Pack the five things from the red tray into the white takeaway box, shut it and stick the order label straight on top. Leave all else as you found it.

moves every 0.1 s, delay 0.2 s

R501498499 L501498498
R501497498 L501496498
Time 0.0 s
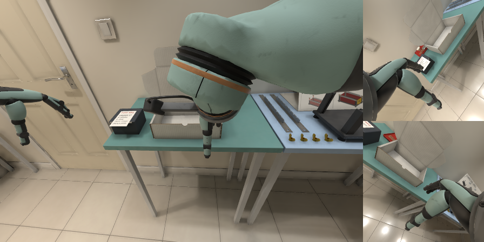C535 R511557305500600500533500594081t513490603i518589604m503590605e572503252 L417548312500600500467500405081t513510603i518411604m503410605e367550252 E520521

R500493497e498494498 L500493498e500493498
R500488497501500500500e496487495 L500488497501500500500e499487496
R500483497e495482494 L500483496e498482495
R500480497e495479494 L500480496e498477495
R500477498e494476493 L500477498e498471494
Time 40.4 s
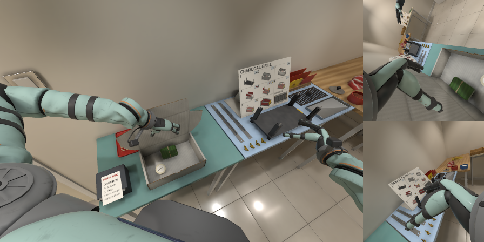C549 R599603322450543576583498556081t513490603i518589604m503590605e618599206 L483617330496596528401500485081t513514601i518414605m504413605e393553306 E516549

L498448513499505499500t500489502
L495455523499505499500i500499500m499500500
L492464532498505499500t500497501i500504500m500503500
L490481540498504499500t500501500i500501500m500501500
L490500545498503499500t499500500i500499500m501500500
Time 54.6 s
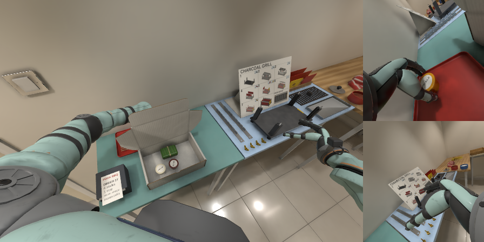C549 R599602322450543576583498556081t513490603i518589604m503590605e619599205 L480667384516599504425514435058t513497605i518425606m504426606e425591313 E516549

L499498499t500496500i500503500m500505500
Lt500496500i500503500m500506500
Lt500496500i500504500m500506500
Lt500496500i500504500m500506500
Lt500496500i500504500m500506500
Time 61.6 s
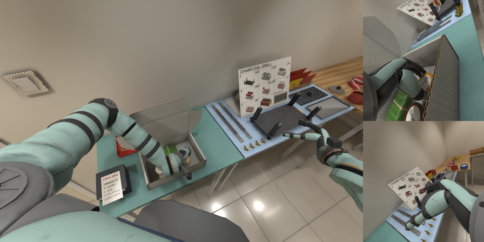C549 R599602322450543576583498556081t513490603i518589604m503590605e618599206 L505668326512599510462514409060t512499604i518427605m503427605e438580321 E516549

L500458500498502505500e498465511
L501449501498505507500e501455511
L500446501497507508500e500448509
L500445501496507508500e500442506
L501446502496508508500e500442502
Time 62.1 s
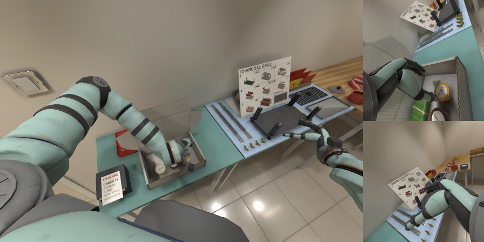C549 R599602322450543576583498556081t513490603i518589604m503590605e618599206 L505644326503600507455507411061t512498604i518424605m503424605e437559326 E516549

L501445504496509507500e498443496
L501445506496510506500e495444491
L500446508496510506500
L499447511496511506500
L499447515496512505500
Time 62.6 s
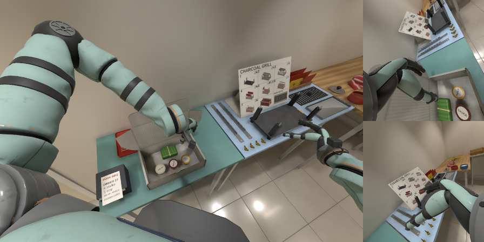C549 R599602322450543576583498556081t513490603i518589604m503590605e618599206 L506615329491600500440495420061t512498604i518424605m503424605e435528323 E516549

L497450520495513504500
L495453526495514504500
L491457531495516503500
L486463534495516502500
L478472537496517502500
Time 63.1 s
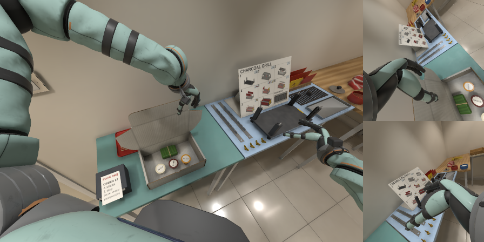C549 R599602322450543576583498556081t513490603i518589604m503590605e618599206 L504588342483598495422483440061t512498604i518424605m503424605e426512315 E516549

L472484537496518502500
L468501531496518501500
L466517523497519501500
L467528514497519500500
L471533507497518500500
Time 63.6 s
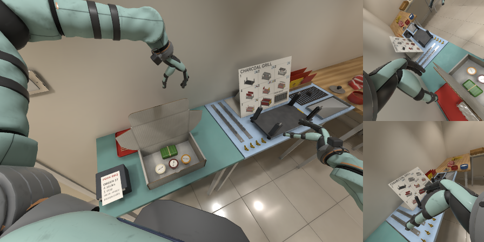C549 R599602322450543576583498556081t513490603i518589604m503590605e619599205 L489584360478597494407477471061t512498604i518424605m503424605e417523316 E516549

L474534502498518500500
L477535499498519499500
L480535497499519499500
L481534496499518499500e497520502
L482533495499518499500
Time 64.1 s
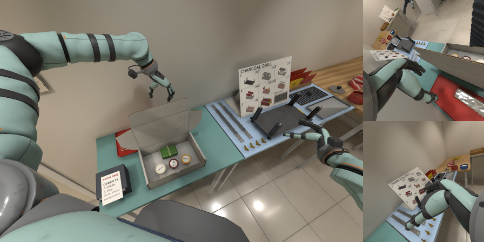C549 R599602322450543576583498556081t513490603i518589604m503590605e619599205 L475604362478598497403478506061t512498604i518424605m503424605e412539318 E516549

L483532495499518498500
L483531494499518498500
L484530494500519498500
L485530494500519497500
L485530494501518497500
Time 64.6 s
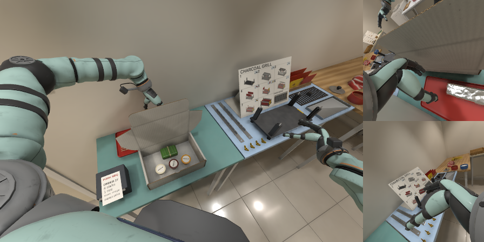C549 R599602322450543576583498556081t513490603i518589604m503590605e619599205 L466623360482598502410483540061t512498604i518424605m503424605e411551318 E516549

L486529494501518497500
L487527494501518497500
L487527494501518497500e504516499
L487527494502518497500e505516500
L488527494502518497500e505518499
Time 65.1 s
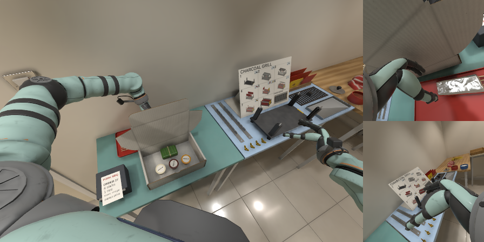C549 R599602322450543576583498556081t513490603i518589604m503590605e619599205 L459638357489599508427487567061t512498604i518424605m503424605e411561318 E516549

L488526495502517496500
L489525495502517496500
L490525495503517496500
L493526495503515497500
L495523496502511498500
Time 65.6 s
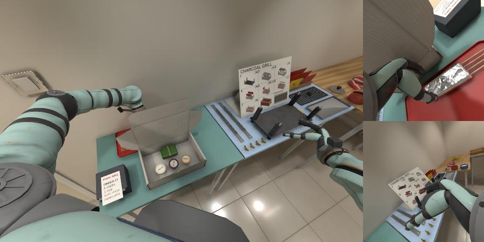C549 R599602322450543576583498556081t513490603i518589604m503590605e619599205 L452656355502599513455489589061t512498604i518424605m503424605e414573317 E516549

L497513498501506499500
hold
L500499499
hold
L499500499
L499507500500499500500
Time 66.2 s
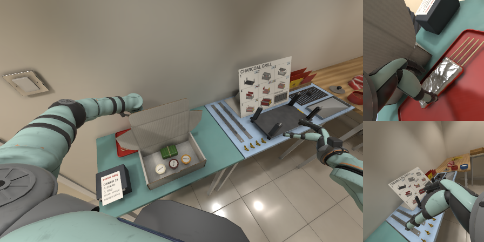C549 R599602322450543576583498556081t513490603i518589604m503590605e619599205 L451662354505599514465488593061t512498604i518424605m503424605e416578316 E516549

L500515500
L500514500501499500500
L500509499
L500504498
hold
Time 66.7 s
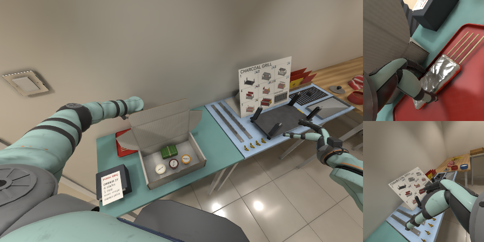C549 R599602322450543576583498556081t513490603i518589604m503590605e619599205 L451668354505599515464488592061t512498604i518424605m503424605e419582316 E516549

L500500499i500499500
hold
L500499499500500500500m500498500
Li500498500
hold
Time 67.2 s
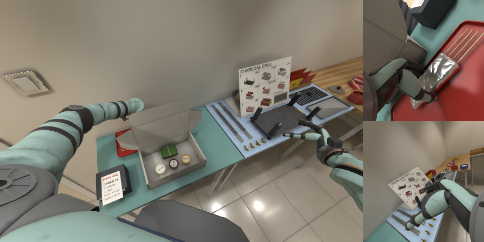C549 R599602322450543576583498556081t513490603i518589604m503590605e619599205 L451669354505599515463488592061t512498604i518425605m503424605e420583315 E516549

Lt500496500i500503500m500504500
Lt500494500i500504500m500505500
L500498499i500504500m500505500
Lt500495500i500505500m500505500
Lt501500500i500505500m500501500
Lt500498500i500501500
L499497499t500493500i500502500m500501500
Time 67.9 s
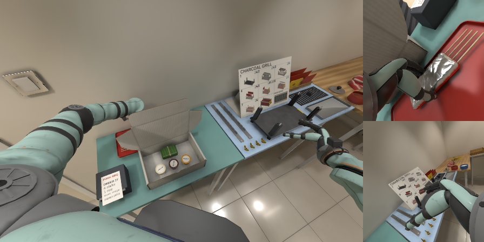C549 R599602322450543576583498556081t513490603i518589604m503590605e619599205 L451669354505599515463488592053t512494604i518429605m503429605e420583315 E516549

L499492499t500488500i500504500m500503500
L500485499t500488500i500506500
L500475499t500489499i500508499m500505499e489482503
L500471499m500506499e488479503
L499482498e494488502
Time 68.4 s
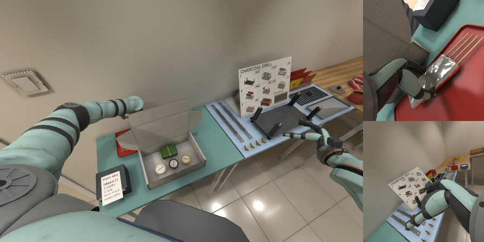C549 R599602322450543576583498556081t513490603i518589604m503590605e619599205 L451663354505599515463488592050t513491605i518429605m503428605e416578316 E516549

L500493499
hold
L500499499
hold
hold
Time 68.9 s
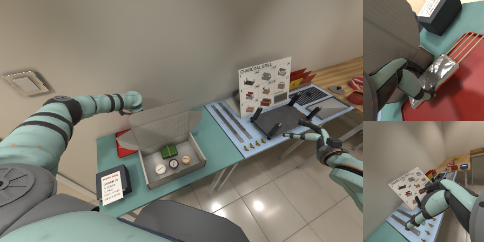C549 R599603322450543576583498556081t513490603i518589604m503590605e618599205 L451659354505599515463488592049t512492604i518430605m503430605e415575316 E516549

L496486498500494500500
L490471496501486500500
L487464495502483500500
L485463495501482500500
L484462494501481500500
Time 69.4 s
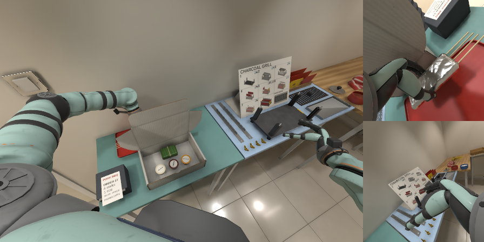C549 R599603322450543576583498556081t513490603i518589604m503590605e618599205 L448652354503599517451487586049t512492604i518430605m503430605e409571314 E516549

L484462495501481499500
L484462495501482499500e476471482
L485461494501482500500e479471482
L485460494501482500500e480472478
L485459494501482499500e482473477
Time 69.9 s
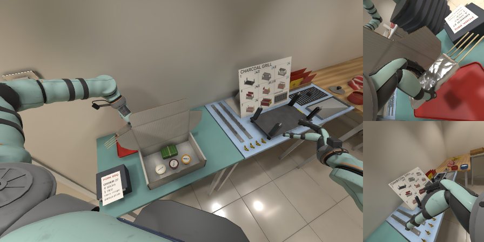C549 R599602322450543576583498556081t513490603i518589604m503590605e619599205 L439629351496598520422485560049t512492604i518430605m503430605e390551303 E516549

L486459494501482499500e484474476
L487459493501482499500e486476475
L488457493501482499500e488476474
L489456494501482499500
L491455493500482499500
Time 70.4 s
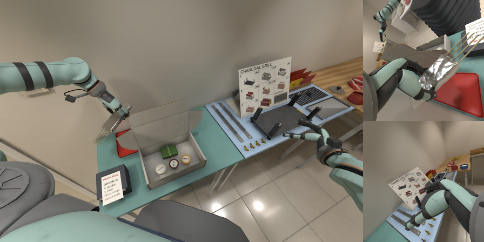C549 R599602322450543576583498556081t513490603i518589604m503590605e619599206 L432609349491598520407485532049t512492604i518430605m503430605e383540292 E516549

L493454492500482499500
L497453492501482499500
L501452492501482499500
L510453491501482499500
L519455491501482499500
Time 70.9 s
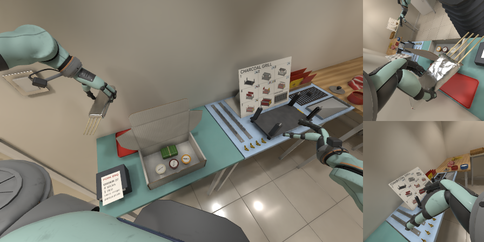C549 R599602323450543576583498556081t513490603i518589604m503590605e619599206 L428581345485597517401486494049t512492604i518430605m503430605e378527275 E516549

L530461492501481498500
L539469492500481498500
L546478492500482498500
L550485493501482498500
L552492493501482498500
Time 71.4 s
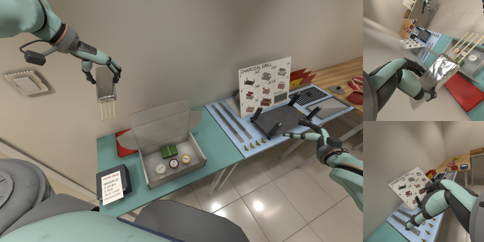C549 R599602323450543576583498556081t513490603i518589604m503590605e619599206 L446563340482597513409489459049t512492604i518430605m503430605e379526278 E516549

L553499493500482498500e524499542
L552505493500483497500
L551509492500483497500
L549515491500483498500
L547521491500484498500
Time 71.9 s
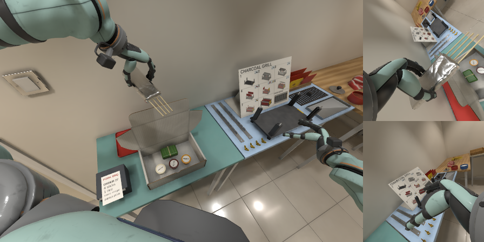C549 R599602322450543576583498556081t513490603i518589604m503590605e619599206 L475564337481598508428491431049t512492604i518430605m503430605e394526301 E516549

L542528490500484498500
L535534489500484498500
L525541488500485498500
L515546486499486498500
L504549486499486498500
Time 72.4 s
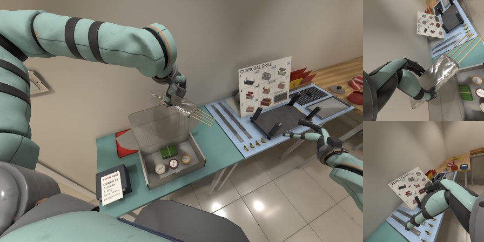C549 R599602322450543576583498556081t513490603i518589604m503590605e618599206 L495579332482598503449493414049t512492604i518430605m503430605e414526316 E516549

L495550487499486498500
L488549488499486498500
L485548488499487498500
L483547488498488498500
L481547490498488499500
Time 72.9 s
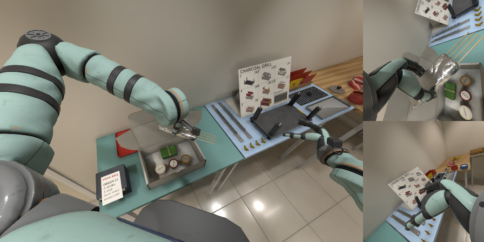C549 R599602322450543576583498556081t513490603i518589604m503590605e618599206 L494610325485599496476493403050t512492604i518430605m503430605e427541324 E516549

L481547491499488499500
L482547491499489499500
L483548493499489499500
L484548494498489499500
L488546495498491499500
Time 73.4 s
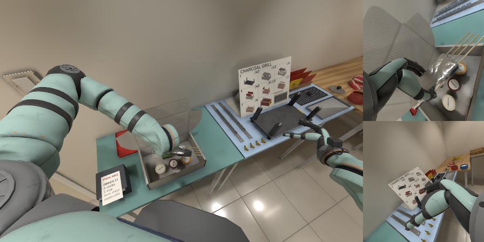C549 R599602322450543576583498556081t513490603i518589604m503590605e618599206 L486635320488599491495491401050t512492604i518430605m503430605e426556324 E516549

L493542497499493500500
L497534499500496500500
L499525499
L499515499
hold
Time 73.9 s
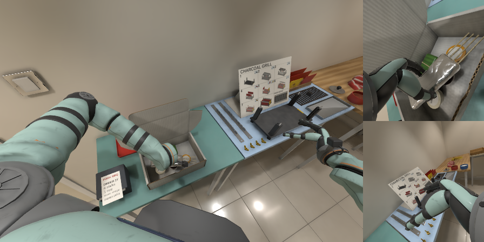C549 R599602322450543576583498556081t513490603i518589604m503590605e618599206 L481659319490599488509488401049t512492604i518430605m503430605e426575321 E516549

hold
L500499499i499505500m500504499
L500500499t500495500i500502500m500502500
Lt500501500i500499500m500499500
Lm500499500
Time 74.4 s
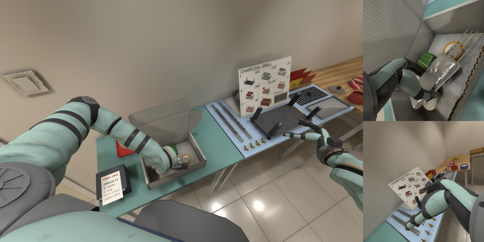C549 R599602322450543576583498556081t513490603i518589604m503590605e618599206 L482662319490599488508489401050t512492604i518430605m503430605e426578320 E516549

L499497500t500502500i500499500m500498500
L499494500t500502500i500498500m500498500
L499484499t500504500i500496500m500496500
L499475499t500504500i500495500m500496500e497483505
L499473499500503500500e497480505
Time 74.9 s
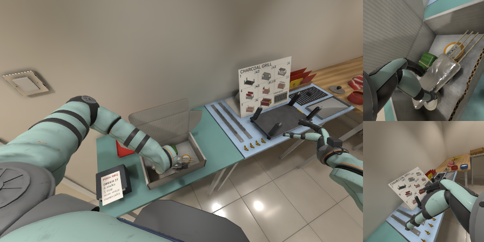C549 R599602322450543576583498556081t513490603i518589604m503590605e618599206 L481659319490599488508489401056t512495604i518427605m503426605e426576320 E516549

L500476499499507500500
L500480499500511500500
L499483499500514500500
L499484499500516500500
L499485499500516500500
